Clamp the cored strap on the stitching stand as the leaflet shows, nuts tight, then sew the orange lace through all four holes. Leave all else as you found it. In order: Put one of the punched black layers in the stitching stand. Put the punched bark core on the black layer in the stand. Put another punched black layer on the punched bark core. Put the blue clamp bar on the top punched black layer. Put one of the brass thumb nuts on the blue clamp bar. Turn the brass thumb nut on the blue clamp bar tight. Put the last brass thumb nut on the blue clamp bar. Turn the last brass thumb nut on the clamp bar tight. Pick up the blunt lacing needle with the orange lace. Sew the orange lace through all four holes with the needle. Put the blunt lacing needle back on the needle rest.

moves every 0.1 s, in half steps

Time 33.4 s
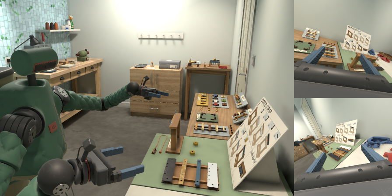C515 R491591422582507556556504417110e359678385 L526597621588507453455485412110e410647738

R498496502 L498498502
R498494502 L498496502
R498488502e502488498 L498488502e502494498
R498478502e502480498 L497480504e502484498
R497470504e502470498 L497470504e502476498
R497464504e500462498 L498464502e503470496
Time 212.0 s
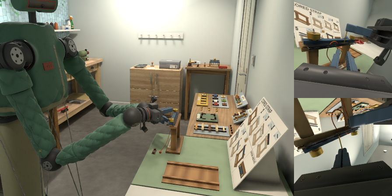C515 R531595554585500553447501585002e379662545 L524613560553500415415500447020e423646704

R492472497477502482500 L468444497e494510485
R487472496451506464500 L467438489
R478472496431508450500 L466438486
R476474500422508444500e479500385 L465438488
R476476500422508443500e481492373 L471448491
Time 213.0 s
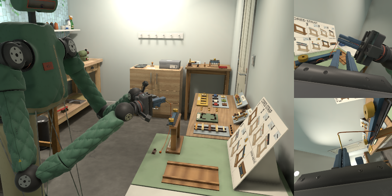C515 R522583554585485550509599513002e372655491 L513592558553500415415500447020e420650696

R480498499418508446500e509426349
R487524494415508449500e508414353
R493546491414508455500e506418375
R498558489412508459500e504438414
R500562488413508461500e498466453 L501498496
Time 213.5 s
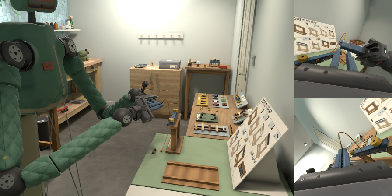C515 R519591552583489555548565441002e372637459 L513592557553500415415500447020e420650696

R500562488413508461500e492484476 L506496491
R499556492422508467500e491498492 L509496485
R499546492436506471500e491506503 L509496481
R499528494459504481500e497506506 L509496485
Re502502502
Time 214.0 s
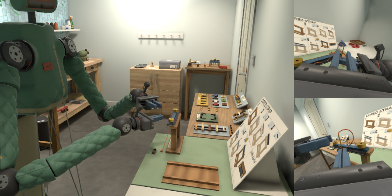C515 R519604549584499554554505416002e368637457 L515592553553500415415500447020e423651691

R497500504496500497500
R497496504498500500500
hold
hold
L498498502
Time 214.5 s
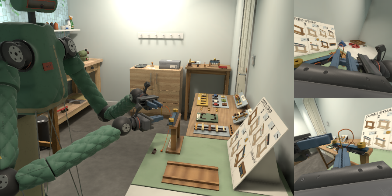C515 R519605549585500553553500415002e368637457 L516592553553500415415500447020e423651691

hold
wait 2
R497498504
R499498506 L499496506
R499496508
R499496506
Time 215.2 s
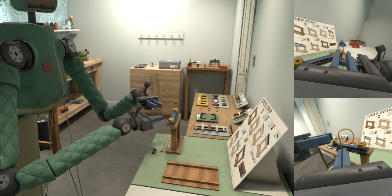C515 R519605549585500553553500415002e369638458 L516592553553500415415500447020e423651692

hold
L498498502
hold
L503498494
L509496483
L512496476
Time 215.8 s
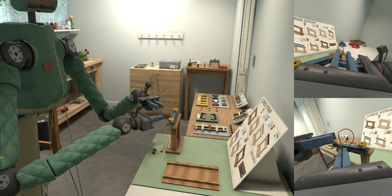C515 R519605550585500553553500415002e369638458 L517592552553500415415500447020e424651689

L510496477
L506496487
L501496496
hold
L497496504500500498480
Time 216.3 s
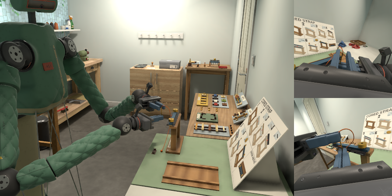C515 R519605550585500553553500415002e369638458 L519592548553500415415500447020e425651686

hold
hold
hold
hold
hold
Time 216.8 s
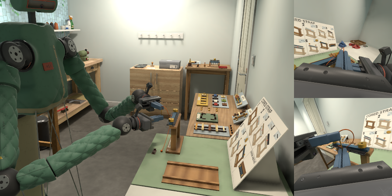C515 R519605549585500553553500415002e369638458 L519592548553500415415501447002e426651686

R498496502500500500510
L498498502
hold
hold
R497498504
R492500499
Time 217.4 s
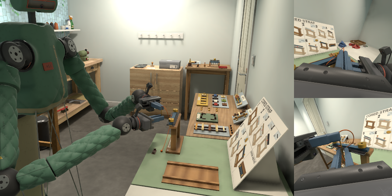C515 R519605549585500553553500415012e368638458 L519592548553500415415501447002e426651686

R483500491
R487512484 L502496500
R499528480 L508496499
R517540481 L521498497
R529544485 L533498497
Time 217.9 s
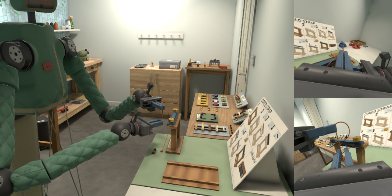C515 R519611545585500553553500415012e366635454 L521592547553500415415501447002e428650685

R535532496 L537498496e538478500
R537516512 L533496495
R533500522 L523498498
R525496522 L510498502
R514496512 L500500502
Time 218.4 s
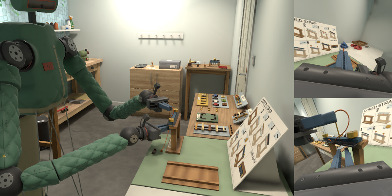C515 R528616547585500553553500415012e373635456 L529593546553500415415501447002e433647685

R503496505
hold
hold
hold
L499502504
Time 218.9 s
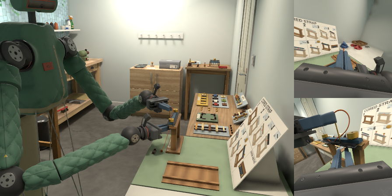C515 R529616547585500553553500415012e374635457 L529593546553500415415501447002e433647685

R497496504 L499506504
L497510504
R497496504 L497508504
L498504502
hold
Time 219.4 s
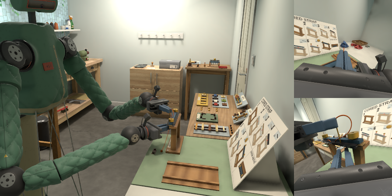C515 R529616547585500553553500415012e374635457 L529595546553500415415501447002e432647686

hold
hold
L497504504
L497514504
L498524502
L498528502
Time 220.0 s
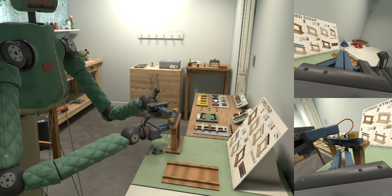C515 R529616547585500553553500415012e374635457 L529599546553500415415501447002e431648687

L498524502
L498518502
L498508502
hold
hold
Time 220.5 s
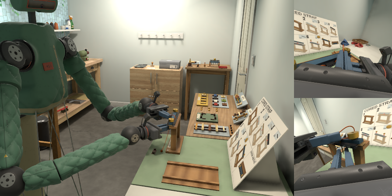C515 R529616547585500553553500415012e374635457 L529603546553500415415501447002e429648687

R497496504500500498488
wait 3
L498498502500500502500
hold
hold
L498496502500500500510
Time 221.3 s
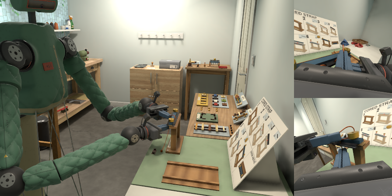C515 R529616547585500553553500415002e374636457 L529603546553500415415500447002e429649687

hold
hold
R500498502 L500498502
R500500502 L499498504
R498510502 L494498511
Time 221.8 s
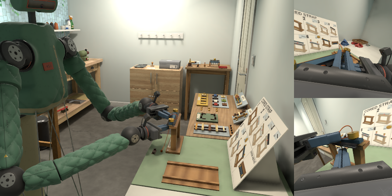C515 R529616547585499553553500415002e374635457 L529603546553500415415500447011e429648687

R498522502 L487498520
R498534502 L476496535e494492537
R498540502 L470492548500500500540e488490551
R494534501495500503500 L464486559500500500540
R485522493486500510500 L462478561500500500540
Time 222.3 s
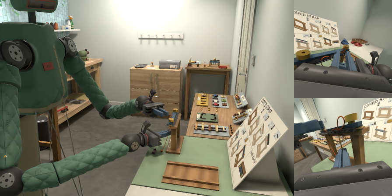C515 R529625547585501553553499415002e372636457 L522602556553500415415500447028e424648698

R466514474464500524500e503454446 L461472562500500500540
R451506455443498537500e514420415 L462470561498500500530
R449492443432498545500e542392406 L462468561
R454484438427498551500 L464470557
R461474431424498552500 L472478544
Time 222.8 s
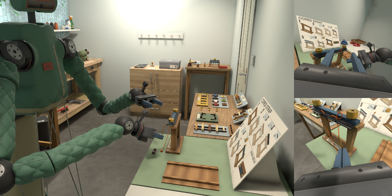C515 R518626535575552540558475422002e377615438 L512595572554500416416500446052e416645713

R465470431427498551500 L483486528
R465466429427498549500 L491492515
R462464425430498545500
R454476421450500532500
R447492418475500518500
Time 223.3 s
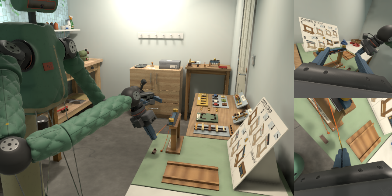C515 R510619517548588498571460443002e394592429 L510593576554500416416500446080e414644716

R441508413490500509500
R440514407
R440516409
R442516411
R446516420
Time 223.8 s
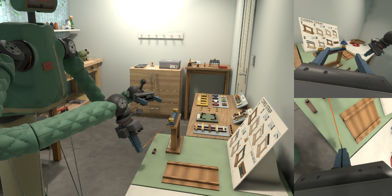C515 R494623493543590492573460445002e371582416 L510593576554500416416500446080e414644717

R453512429
R464508447
R474506463
R484504477
R488500484
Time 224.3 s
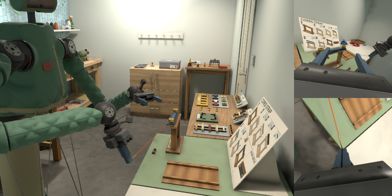C515 R484626476543590492573460445002e356574410 L510593576554500416416500446080e414644717

hold
R496496499
hold
hold
hold
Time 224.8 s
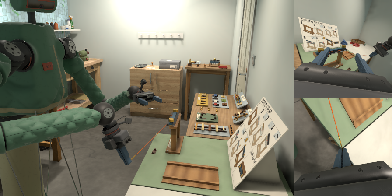C515 R483626475543590492573460445002e355573410 L510593576554500416416500446080e414644717

hold
hold
hold
R494498497
R489500490
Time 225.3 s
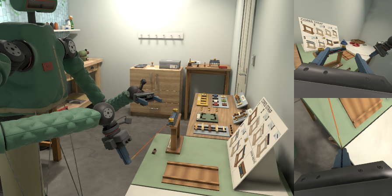C515 R483626475543590492573460445002e354573410 L510593576554500416416500446080e414644717

R490500488
R491498490
R495498495
hold
hold
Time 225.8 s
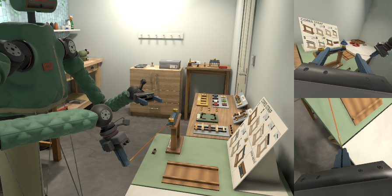C515 R482627472543590492573460445002e352571409 L510593576554500416416500446080e414644717

R498496502
hold
hold
R502498511498498502500
R510502526497496504500
R524506551497492506500
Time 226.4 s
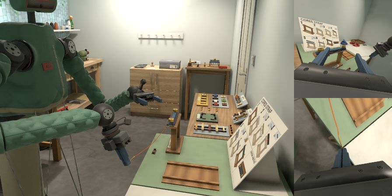C515 R483628476542591492575461447002e354573410 L510593576554500416416500446080e414644717

R536510575497486508500e584548530
R544512590496482510500e599550539
R544512590494482511500
R543514592494482511500
R543514592496482512500
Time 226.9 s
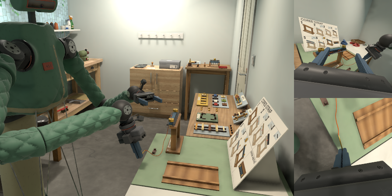C515 R495632499534594494586467462002e378586420 L510593576554500416416500446080e414644717

R543512594496482512500
R543512592494482509500
R542514588494484509500
R539516583496486510500
R528520565497488508500
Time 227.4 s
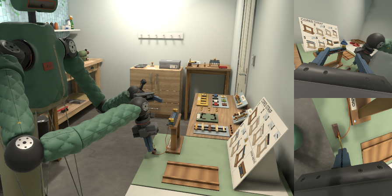C515 R507637522525597495594474477002e402594435 L510593576554500416416500446080e414644716

R515524541
R507526521500498500500
R500524510
R497516504
R498510502
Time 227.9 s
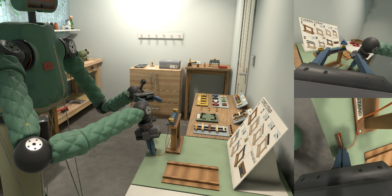C515 R508643527525597494594475479002e407597440 L510593576554500416416500446080e414644717

hold
hold
hold
R500500502500500500510
hold
